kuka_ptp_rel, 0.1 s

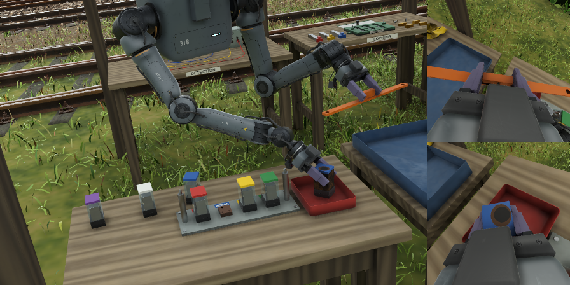R joints 24 -10 -60 53 20 -29 26, 568 152 74, 75 30 -59, 37 -93 0, 52. L joints 5 3 23 117 -44 -61 27, 573 342 322, 84 0 -55, 0 -100 0, 63. Torso joints 769. Base. Camera 1666 -862 902, -80 44 -41, 52 85 -12

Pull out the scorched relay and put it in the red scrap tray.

R: PTP_REL {A1 -0.05, A2 0.04, A3 -0.01, A4 0.08, A5 0.02, A6 -0.03, A7 -0.02}
R: GRIP(71.6)
L: PTP_REL {A1 -0.05, A2 -0.02, A3 -0.01, A4 0.03, A5 0.01, A6 0.00, A7 0.00}
L: GRIP(53.5)
